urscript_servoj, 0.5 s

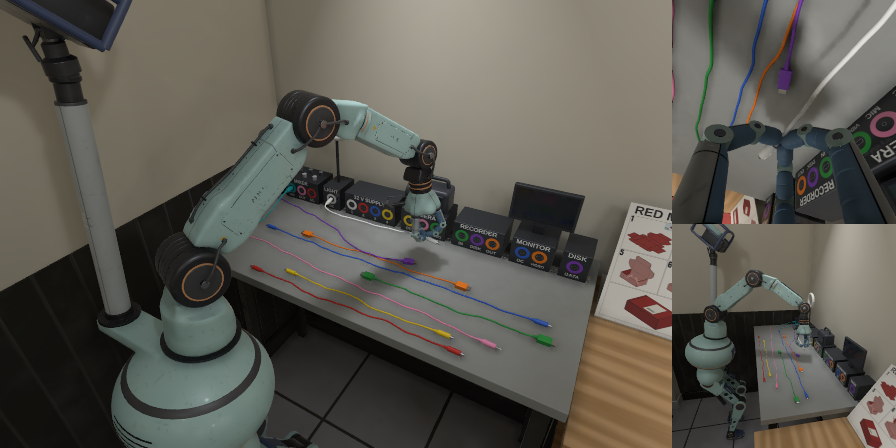R joints 24 39 78 -7 54 -16, 525 -275 85, -2 -16 -99, 100 -6 -1, 1, tips 0 -11 132, 3 4 132, -7 5 131. Torso joints 269. Base. Camera -436 -607 786, 70 46 -54, 52 -85 -4
servoj([0.4109, 0.6766, 1.3531, -0.1166, 0.9375, -0.2808])
rq_move(254)
set_thumb([0.000, -0.011, 0.132])
set_index([0.003, 0.004, 0.132])
set_middle([-0.007, 0.005, 0.131])
set_torso([0.269])
set_base([0.000, 0.000, 0.0000])

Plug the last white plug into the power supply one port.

servoj([0.4111, 0.6713, 1.3476, -0.1161, 0.9510, -0.2828])
rq_move(231)
set_thumb([0.000, 0.007, 0.118])
set_index([-0.020, -0.012, 0.107])
set_middle([0.013, -0.008, 0.109])
